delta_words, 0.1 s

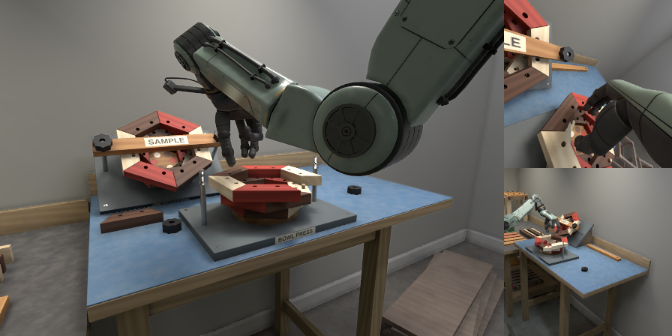R -30 117 675, 11 99 4, 49 -9 87, 57, tips 20 18 148, 31 94 150, 9 94 150, -13 49 79. Base. Camera 281, 0 22 98, 100 1 0

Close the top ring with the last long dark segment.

R left 52 down 1 near 12 tipnear 1 ccw 11 close 1t500500500i500500500m500501500r500500500 B500500500
